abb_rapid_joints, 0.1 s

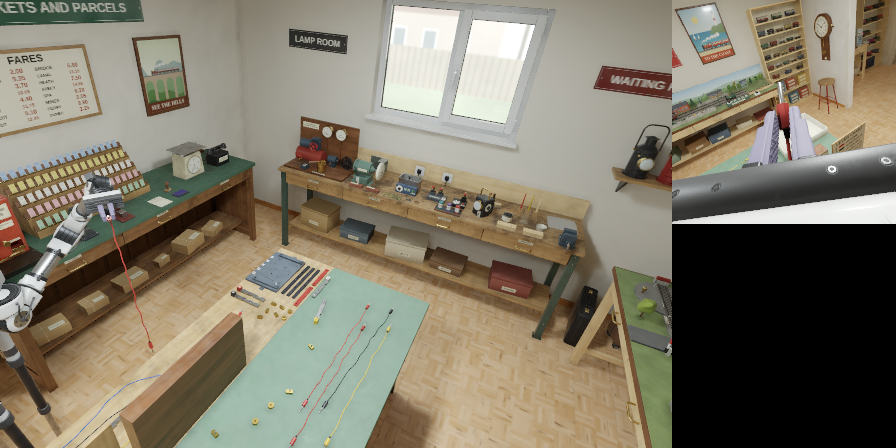R joints -55 113 42 83 27 58 24, 658 -127 770, 17 -98 -8, -98 -18 0, 14. Torso joints 689. Base. Camera 869 -1374 1431, 37 77 -52, 91 -40 6
MoveAbsJ [-55.5,113.4,42.1,82.6,26.6,58.1,24.2], vmax, fine, tool0;
g_MoveTo 13.6;
Set_torso [689.2];
Set_base [0.0,0.0,0.0];

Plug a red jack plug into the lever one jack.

MoveAbsJ [-55.5,113.3,42.2,82.5,26.6,58.2,24.3], vmax, fine, tool0;
g_MoveTo 0.0;
Set_base [-14.1,-8.8,-0.2];
